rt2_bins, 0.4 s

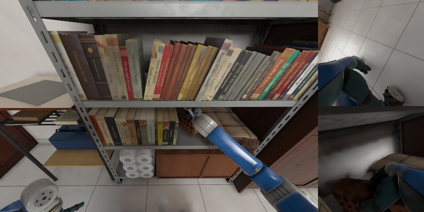R 650 -162 586, 63 50 -59, 62 -78 0, 45, tips 14 13 125, 19 74 125, 3 74 125. L 224 346 362, 29 -30 -91, 93 -14 34, 96, tips 15 12 123, 21 -106 124, 4 -106 125. Base. Head 0 34. Camera 142 0 998, 82 0 -57, 0 -100 0

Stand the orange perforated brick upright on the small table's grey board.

0 126 114 127 128 128 82 174 128 128 128 128 128 128 128 128 128 128 128 128 128 128 128 0 128 128 128 128 128 128 128 128 128 128 128 128 128 128
